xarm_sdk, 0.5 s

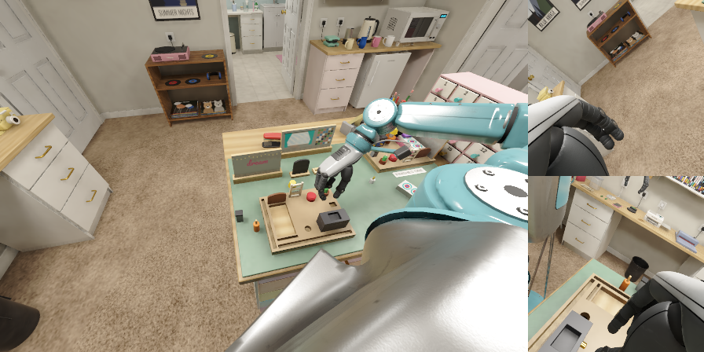R 239 -399 116, -21 13 -97, 50 86 1, 10, tips 15 29 124, 15 65 125, 6 44 74. L 418 299 196, 0 -1 -100, -94 35 -1, 60, tips 15 -9 125, 24 -84 125, 7 -84 125. Base. Head -42 47. Camera 123 -53 533, 51 -46 -73, -67 -74 0
right.set_servo_cartesian([238.6, -398.5, 116.1, 179.5, -14.4, 149.9])
right.set_gripper_position(91)
right.move_thumb(15.1, 29.1, 124.3)
right.move_index(15.4, 64.7, 125.0)
right.move_middle(6.4, 44.1, 74.4)
left.set_servo_cartesian([417.8, 299.3, 196.0, -179.6, -0.4, -110.4])
left.set_gripper_position(528)
left.move_thumb(15.1, -9.4, 124.6)
left.move_index(24.2, -84.2, 125.5)
left.move_middle(6.8, -83.8, 125.0)
base.move(0.0, 0.0, 0.0)
head.move(-42.1, 47.1)

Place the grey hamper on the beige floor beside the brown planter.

right.set_servo_cartesian([306.3, -316.5, 124.1, 179.3, -8.2, 148.1])
right.set_gripper_position(167)
right.move_thumb(15.2, 23.7, 124.3)
right.move_index(14.9, 70.8, 125.0)
right.move_middle(6.4, 44.0, 74.4)
left.set_gripper_position(527)
left.move_thumb(15.1, -10.0, 124.5)
left.move_index(24.2, -83.5, 125.5)
left.move_middle(6.8, -83.1, 125.0)
base.move(-0.1, -0.2, 0.0)
